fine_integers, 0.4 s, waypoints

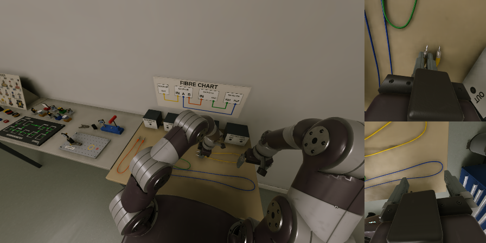R 363 -245 1013, 0 0 -100, 0 -100 0, 94. L 433 -4 909, 0 20 -98, 100 4 1, 11. Base. Camera 22 18 1605, 69 17 -71, 24 -97 0
36280,-24502,101296,-31378,-5,54,9400,43272,-433,90864,-20748,-21591,-2127,1075,0,0,0

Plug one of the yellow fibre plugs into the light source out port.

36213,-24486,101324,-31427,-1,16,9400,44267,3927,94864,-26072,-15443,-2777,0,73,-4,12
